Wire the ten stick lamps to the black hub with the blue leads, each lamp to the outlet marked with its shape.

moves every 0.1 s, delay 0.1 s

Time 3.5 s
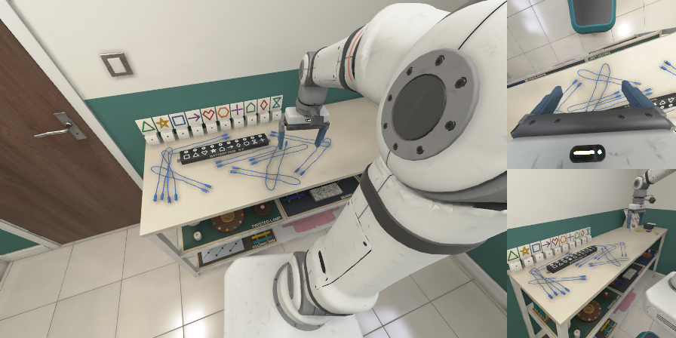C549 R538603363500600499400500490110e536514275

hold
B504500504
B513500514
B525501529
B535501544
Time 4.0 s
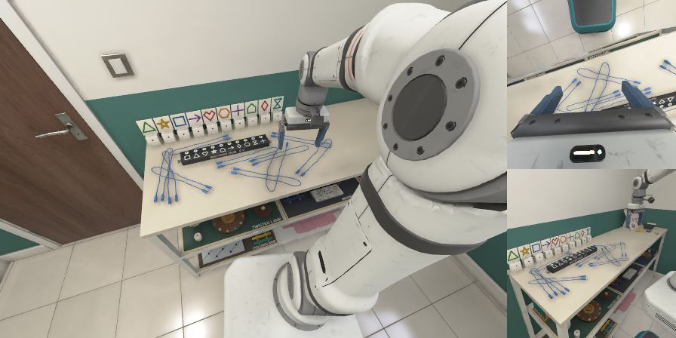C549 R538603363500600500400500490110e536514276

R498501501 B542501555
B544502562
B540503562
B531502555
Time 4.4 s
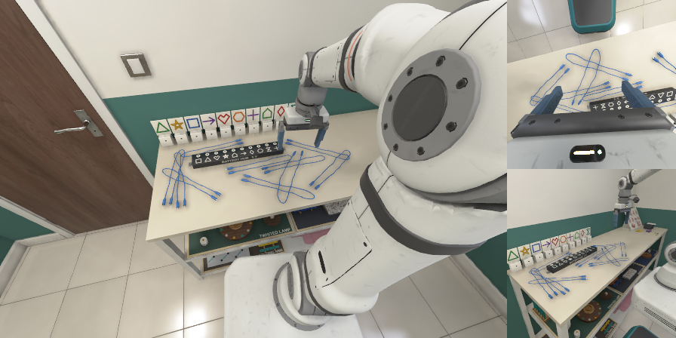C549 R538603363500600499400500490110e537514275

B519503538
R501499499
hold
hold
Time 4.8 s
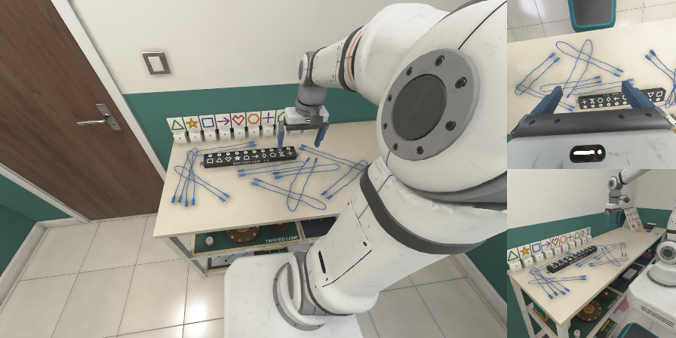C549 R538603363500600499400500490110e536514275

R501500500
hold
hold
hold
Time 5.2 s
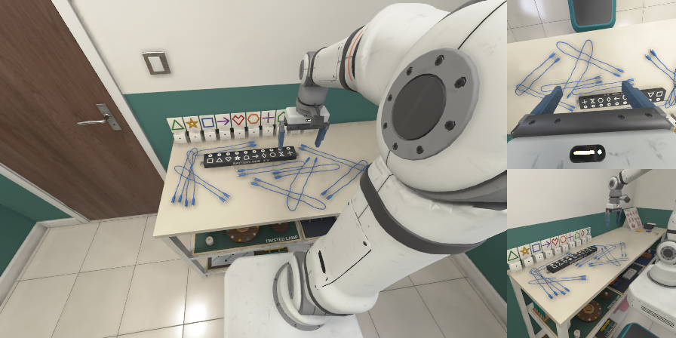C549 R538603363500600499400500490110e536514275

hold
R494504511499496499460 B500500500
R487509522498492497460
R481517532496483494460
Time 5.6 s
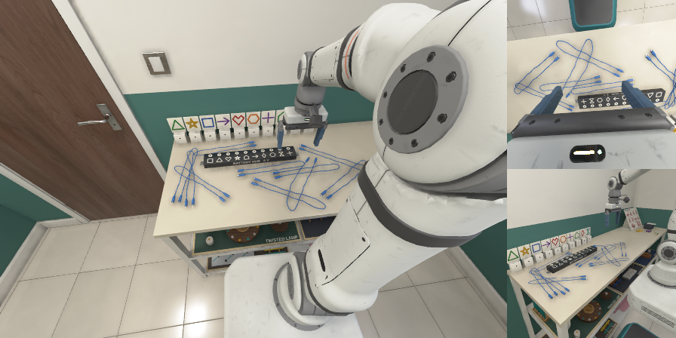C549 R537604366501600499401501487109e536514277

R479522536494476492460
R477526539494473491460
R475530543494474491460
R473532544494475491460
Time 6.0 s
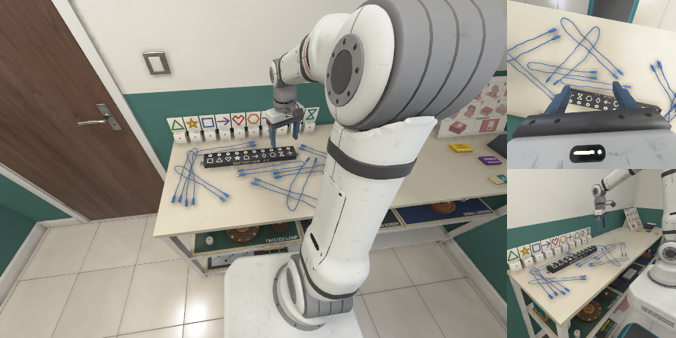C549 R527615383515599493413510452068e531519302

R472533545494476491460
R472533546495477492460
R472534547495477492500
R473534546495477492500
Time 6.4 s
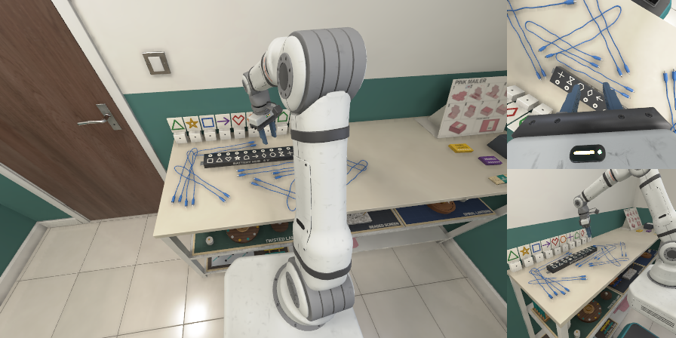C549 R516628401530595492435514426032e521531325

R473534546495477492500
R473533546495476493500
R473533545495476492500
R475533543495474491500
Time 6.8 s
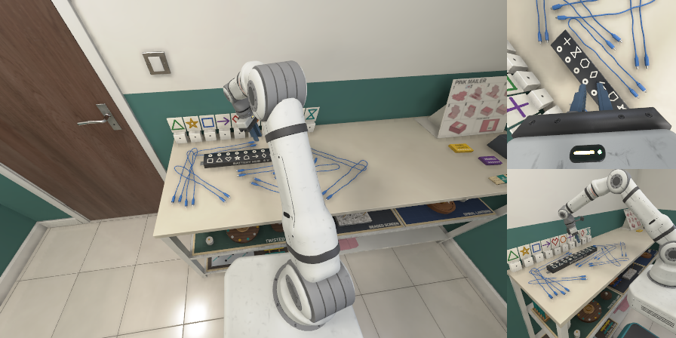C549 R505642419542591496464512408019e510549342

R477533541494473491500
R480531536494472491500
R485529531494471490500
R492528521494473491500
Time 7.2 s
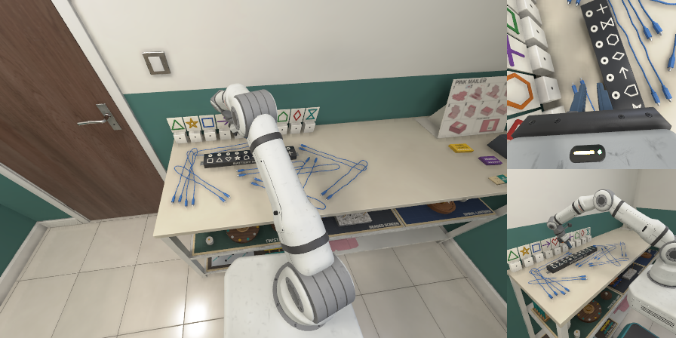C549 R496655434553584506503506400019e500567352

R499525513495478492500
R502516506497487496500
hold
R500500500501499500500
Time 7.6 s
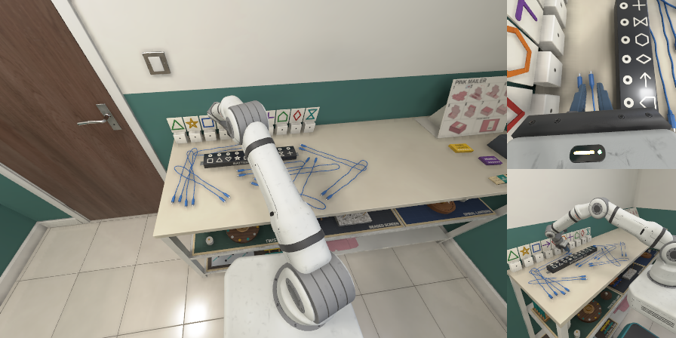C549 R496662437557581513524499403019e498572354

hold
hold
R507503502
R513507503
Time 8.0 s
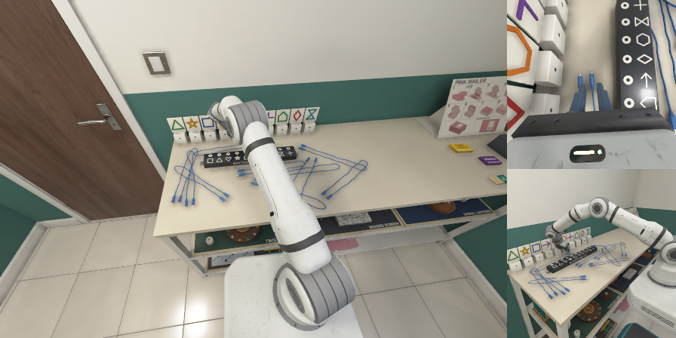C549 R497662437557581514524500403019e498572354

R514514504
R510517503
R505517501
R502513500
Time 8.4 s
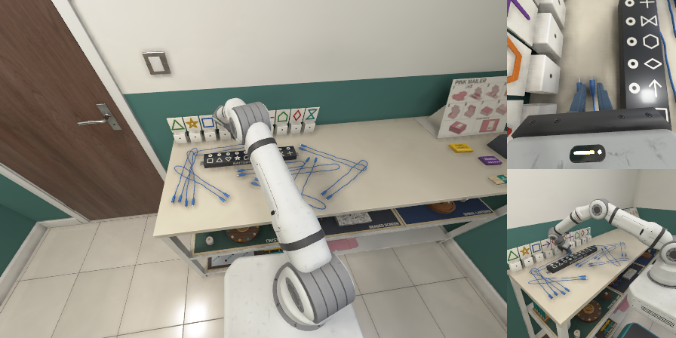C549 R501669438557581514523500403019e500575356

R500510500
R500508500
R500505500
hold
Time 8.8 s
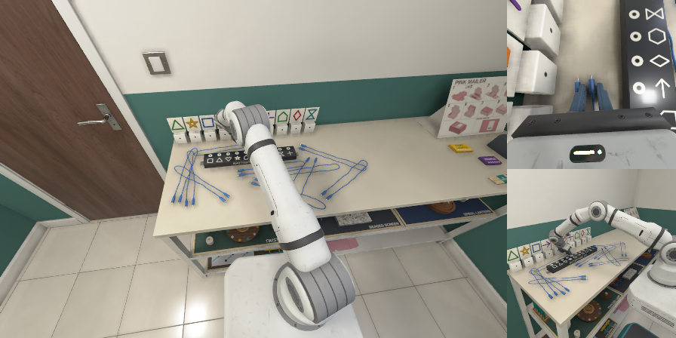C549 R501671439557581514524500403019e499577357

hold
hold
R500503500500500500481
hold
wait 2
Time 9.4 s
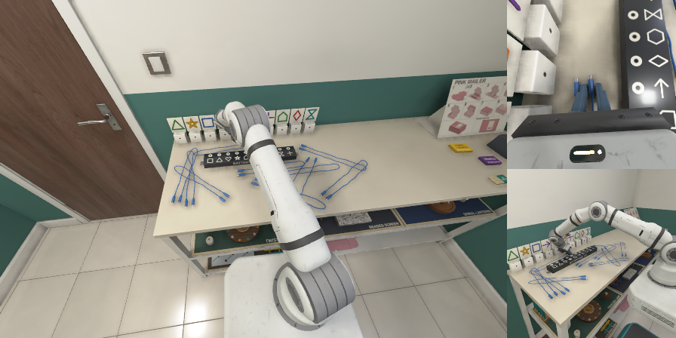C549 R501671439558580514524500403011e499577357

hold
hold
R500490500502502504500
R499477500504503508500
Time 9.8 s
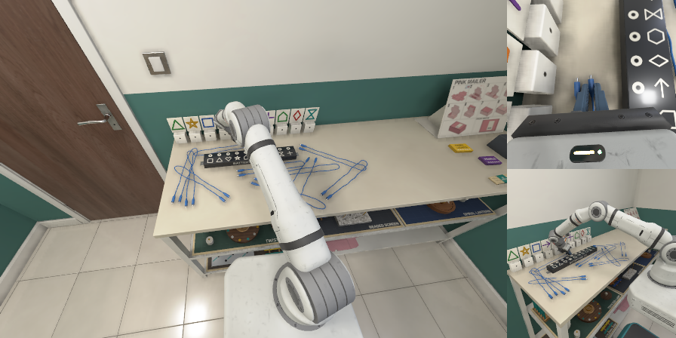C549 R501671439558581514523500403010e499577357

R497468498507507517500
R494471495510511524500
R492476494512515529500
R489481492512516529500
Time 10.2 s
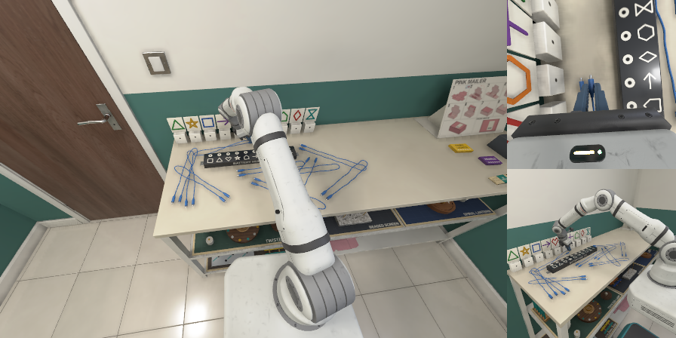C549 R499660437538591518510515402010e505563352

R486483490512517528500
R483486488512518528500
R481488486511519527500
R480489485510520527500
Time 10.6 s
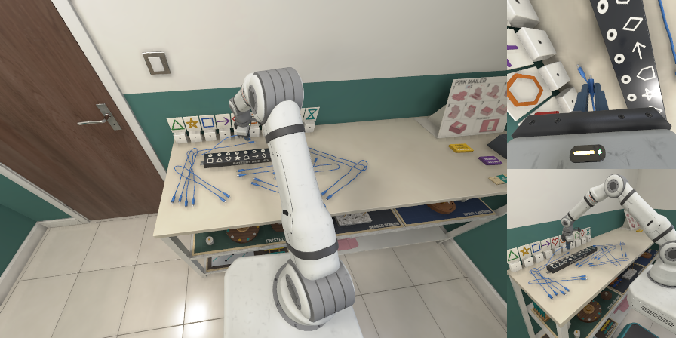C549 R492653433503595531472530409010e514545341

R478490484510521526500
R477491483510522525500
R476492482510523524500
R475492482510524523500
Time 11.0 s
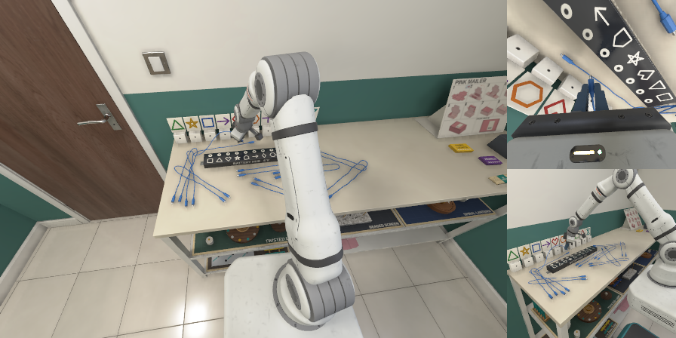C549 R483650426482587546436526427010e516537332

R475493483511524522500
R476494483511525521500
R478496485512526520500
R481499487512527518500
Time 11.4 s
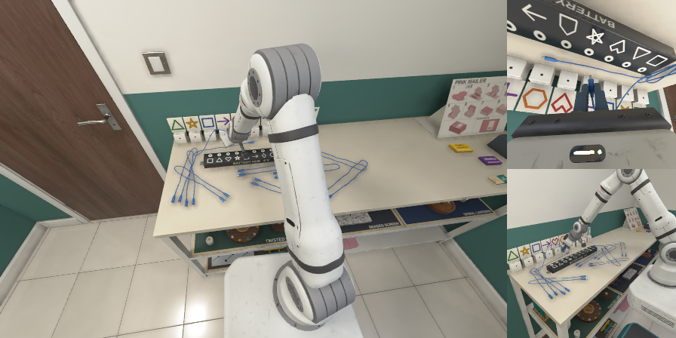C549 R475648420478574563413514454010e513534327

R486507490511524515500
R491514493509521511500
R496517497506513507500
R499515499
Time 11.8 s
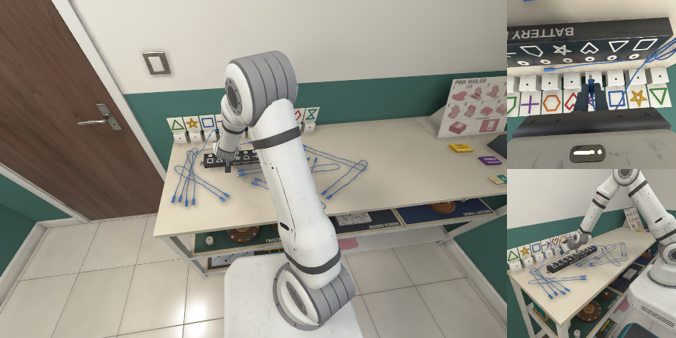C549 R470652416489560579401500486010e503538327

R500509500
R500503500
hold
hold
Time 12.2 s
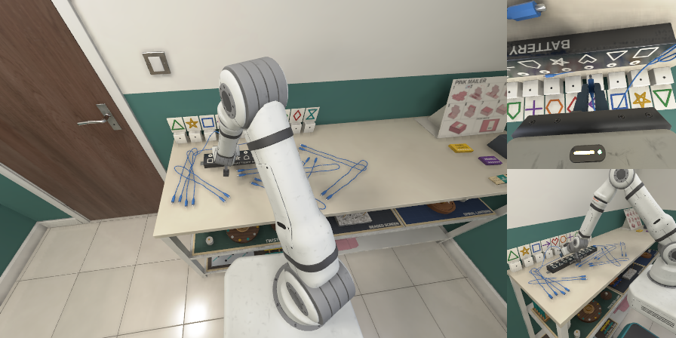C549 R470654416489560579401499487010e502539328

hold
R501503500
R502507500
R502509500
R501508500
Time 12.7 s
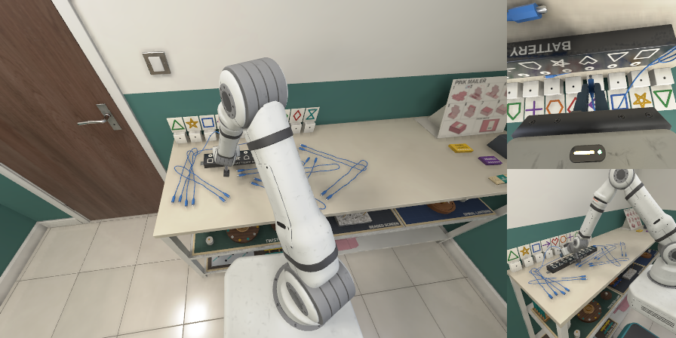C549 R470656416489560579401499486010e501540329

R500506500
R500506500
R500505500
R500506499
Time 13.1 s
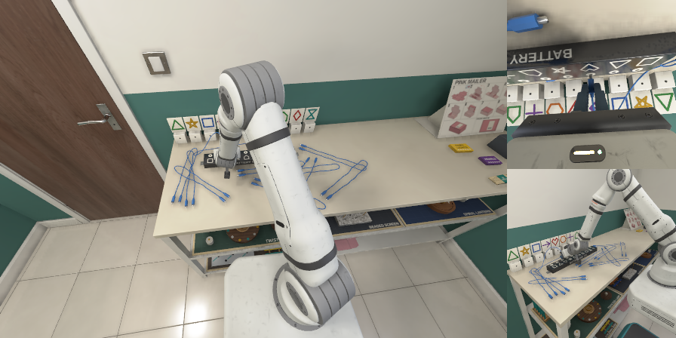C549 R470658416488559580401499486010e500542331

hold
hold
hold
R500506499498500499500
R500509499
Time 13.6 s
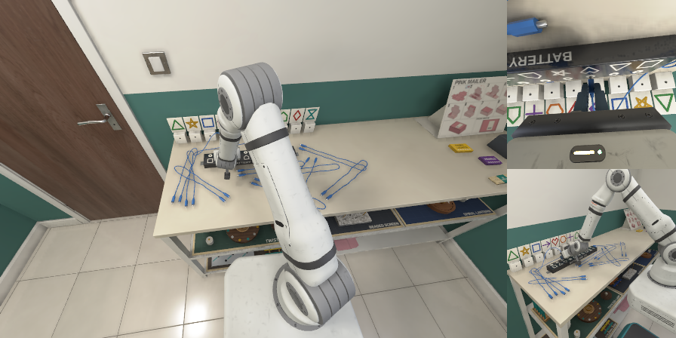C549 R470659416489559580401499486010e500542331

R500512499497500500500
R501513499
R501511499
R501509499497500499500
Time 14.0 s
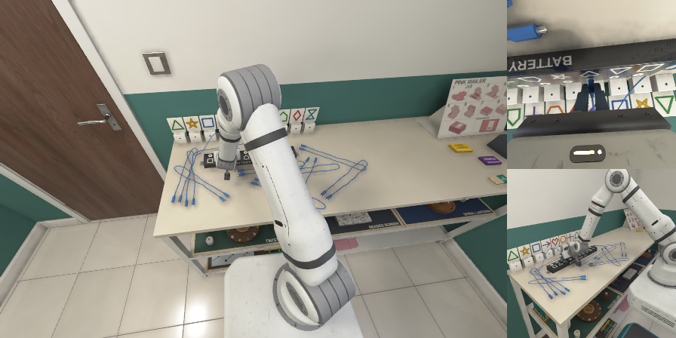C549 R470660416488559580401499486010e499543333

hold
hold
R501504500498500499500
R501500500499500500500
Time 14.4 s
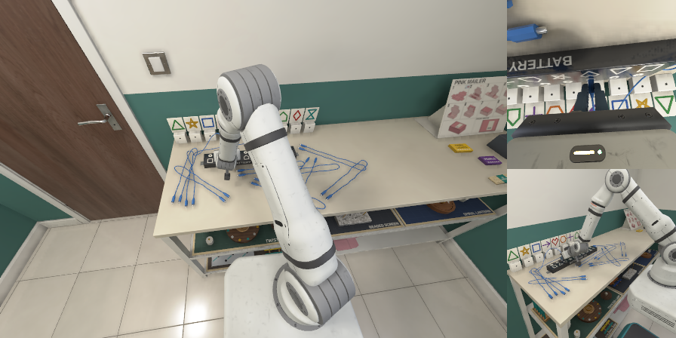C549 R470660416489559580401499487010e499543332

R501499500500500500500
hold
hold
R500498500500500499510
R500498500500500500509
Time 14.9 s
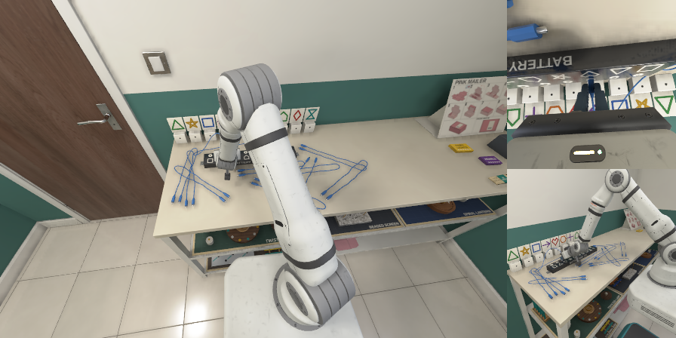C549 R470660416488559580401499486010e500543332

hold
R501500499
R501498499
R501487496499501502500
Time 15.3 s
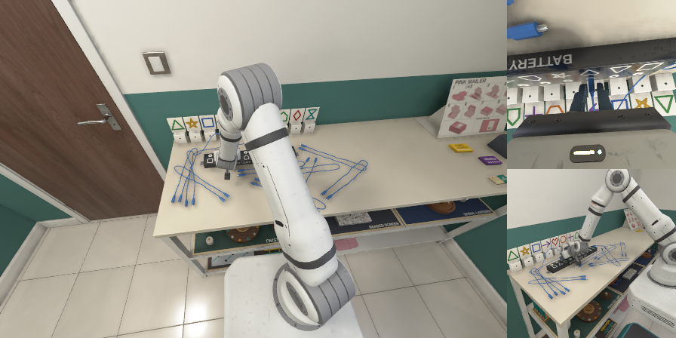C549 R470660416488559580401499486019e500542331

R503473494497502506500
R506464498491506515500
R511464505486509523500
R516469515482513525500
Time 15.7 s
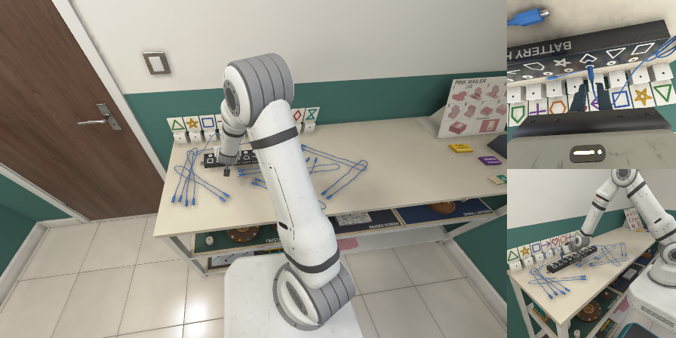C549 R472651415486562577401489490019e505536326

R519476519481514522500
R515485517485512515500
R510494511491508508500
R504498507494504505500
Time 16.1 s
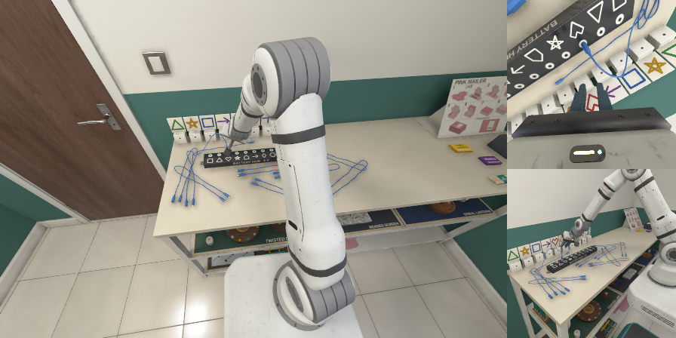C549 R478641421478574563410460515019e516531323

R503498506495504504500
R506498507495505503500
R508499507495505502500
R507498507495505502500
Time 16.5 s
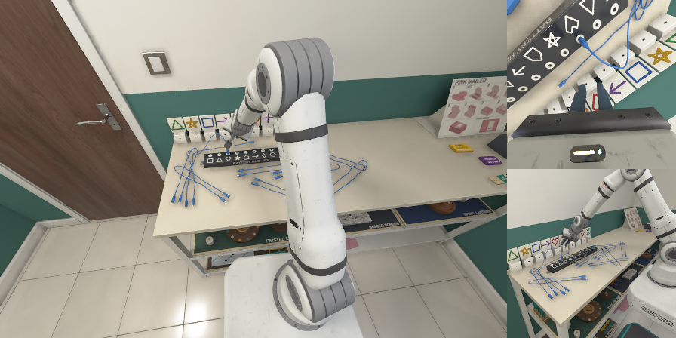C549 R480641424477577560413456523019e517531325

R506498506495505502500
R505498506495505503500
R510499512492508504500
R519500522485516505500
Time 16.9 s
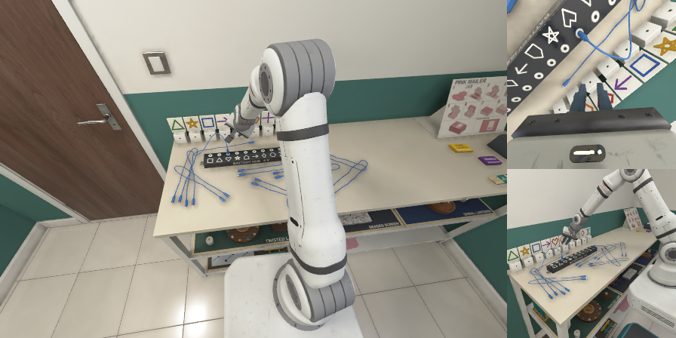C549 R483640427478581555417455533019e518533327

R525503529480523504500
R527507530478527501500
R524513526480528497500
R521518522481529493500
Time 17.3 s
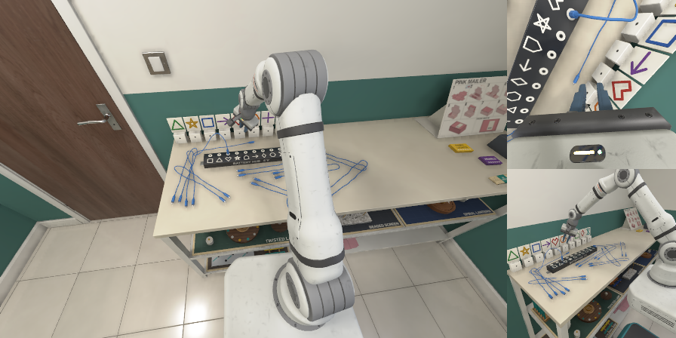C549 R492642438490593537434466568019e519543339

R516527517483529490500
R510536512486529487500
R506541506489525486500
R503542502492518488500
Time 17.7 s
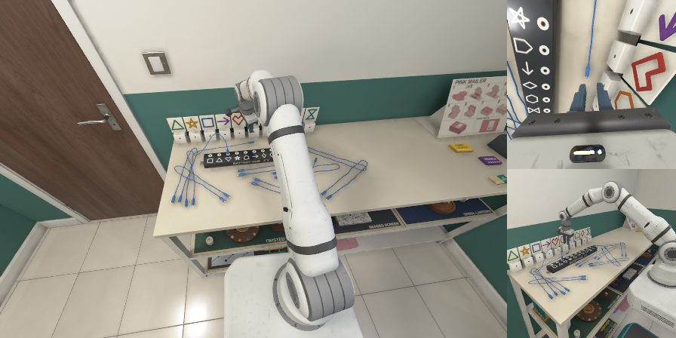C549 R498653444515598514464492593019e512563354

R501533500496511492500
R500517500
R500503500500501499500
hold
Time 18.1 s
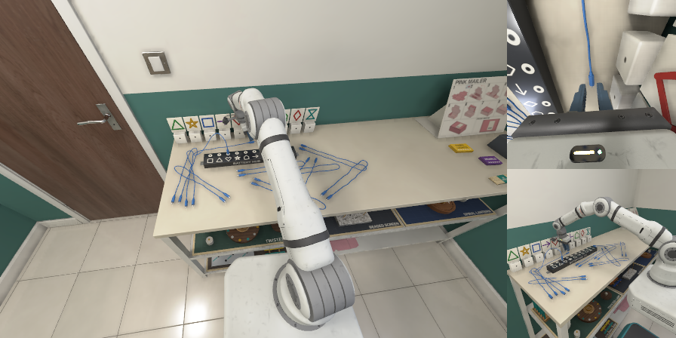C549 R499664444525597506477500597019e509572358

hold
R500503500500501500500
R501506500500502500500
R501511500500502500500
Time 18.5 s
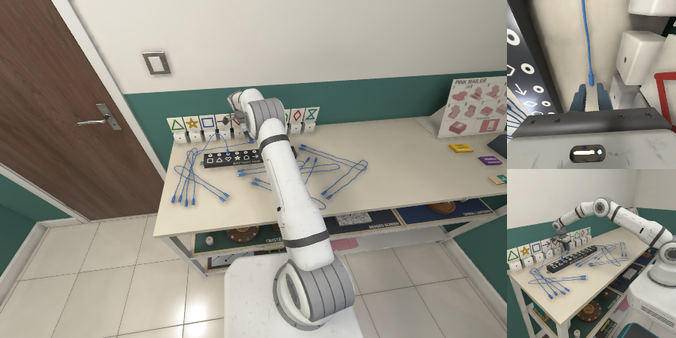C549 R499665445526596506477500597019e509573359

R501514500500502500500
R500514499
R500512500
R500509500
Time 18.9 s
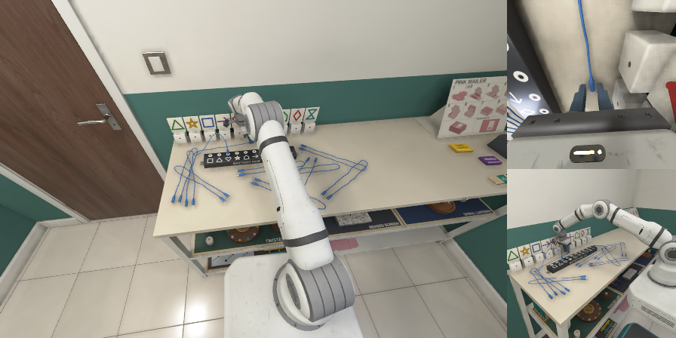C549 R499670444526596505480500598019e509576360

R500507500
R500504500
R500503500500500501481
hold
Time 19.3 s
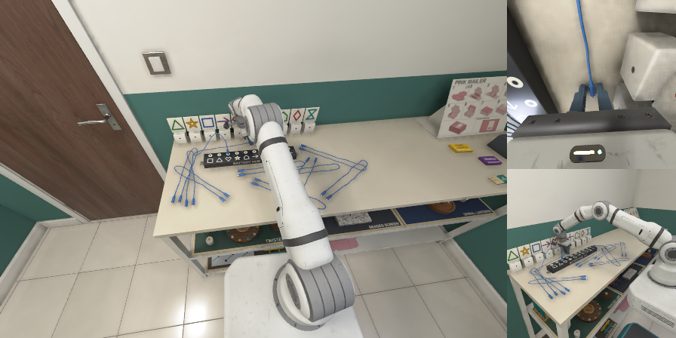C549 R499672445526596505479500598019e509577361

R500503499500500500500
hold
hold
hold
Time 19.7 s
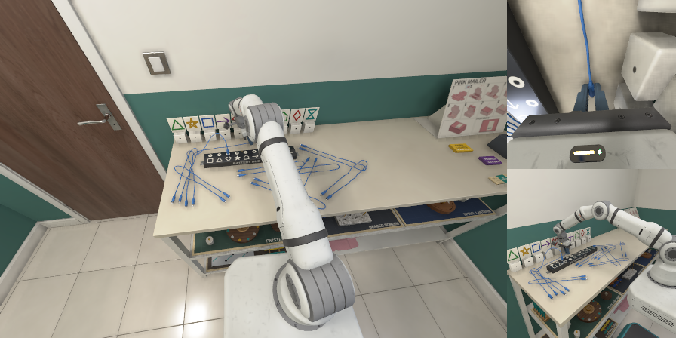C549 R499672445526597505479500598010e509577360

R500488501500497500500
R499473501500493500500
R497462498500482500500
R494464494500472500500
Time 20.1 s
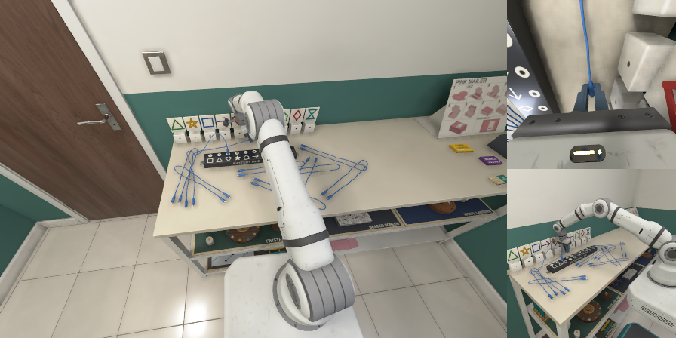C549 R498664444525597508469500595010e510571357

R490473493500465500500
R487482491500464500500
R485491489500463500500
R484496488500463500500
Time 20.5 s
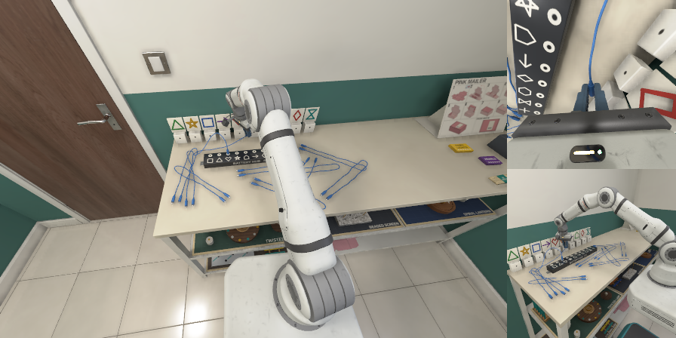C549 R494655441518597519427500569010e510558350

R485501489500464500500
R485505489500464500500
R486510492500463500500
R488514495500464500500
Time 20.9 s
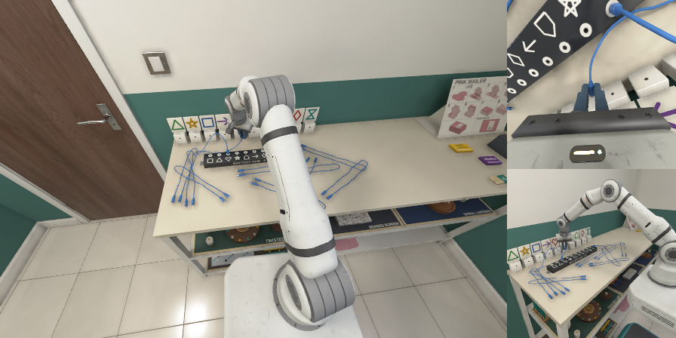C549 R488657437506597525403500524010e510553346

R491517505500468500500
R493518514500473500500
R495513518500484500500
R497505516500493500500
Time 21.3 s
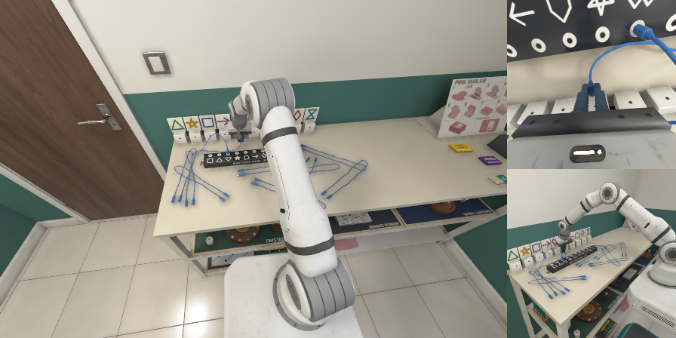C549 R485664441497597525401500488010e511558350

R498499509
R500499503
hold
hold
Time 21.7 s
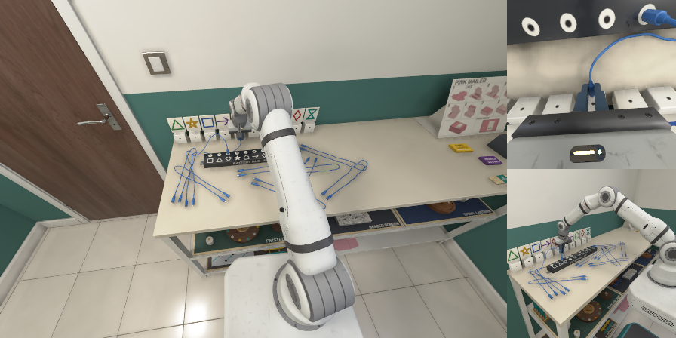C549 R484664443496597525401500486010e511560351

hold
R499499506
R498499512
R498500513
R499500509
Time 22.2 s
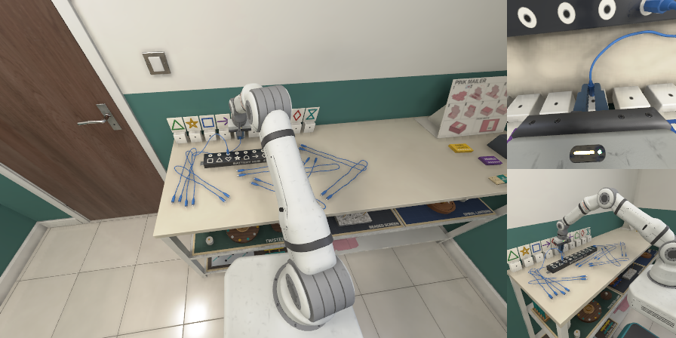C549 R484664447496597525401500486010e511563353

R500499506
R499499506
R499500506501500500500
R500500506
